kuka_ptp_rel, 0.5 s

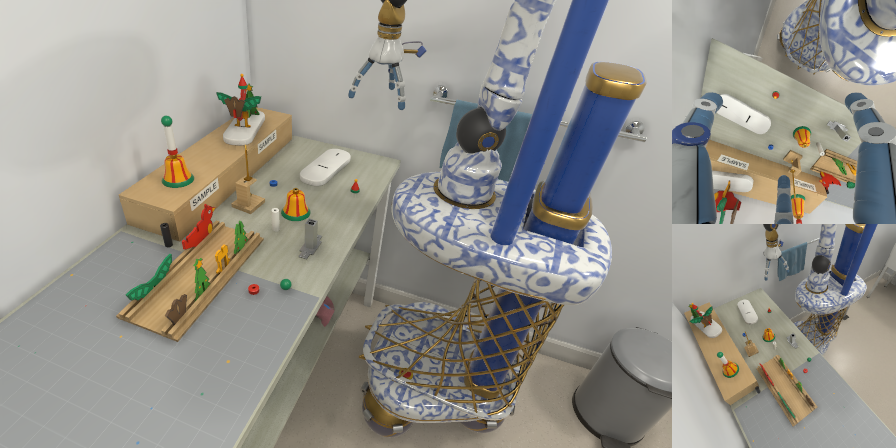R joints -30 -13 -40 120 -9 70 -96, 345 -84 336, 0 0 -100, 0 100 0, 142, tips 0 -82 147, 71 41 147, -71 41 147. Torso joints 532. Base. Camera -21 1017 766, 31 -73 -61, -90 -43 6

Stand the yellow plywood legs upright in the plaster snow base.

PTP_REL {A1 0.09, A2 -0.09, A3 -0.21, A4 0.01, A5 0.00, A6 0.01, A7 -0.30}
SET_base({forward 63.1, left 119.3, turn_left 3.44})
